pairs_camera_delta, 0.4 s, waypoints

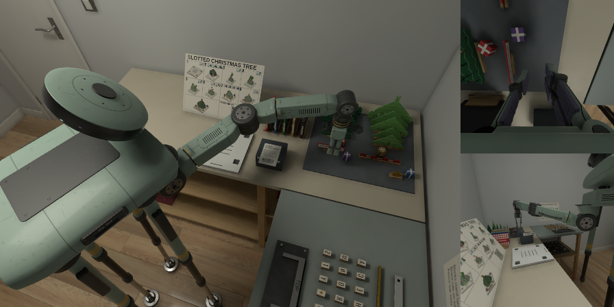R 432 -24 1247, 9 63 77, -31 75 -58, 28. Base. Camera 1097, -9 -63 -77

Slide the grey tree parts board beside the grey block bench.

position x=+0 y=+0 z=+0 | base forward=+53 left=-62 turn_left=+0.7
